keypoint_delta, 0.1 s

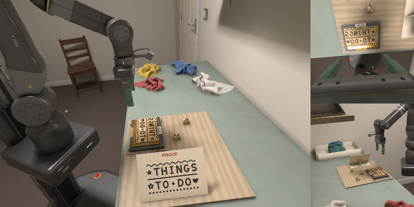R -117 304 562, 0 100 0, 7 0 -100, 110. Base. Camera 519, -5 53 85, 100 9 0

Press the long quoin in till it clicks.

done
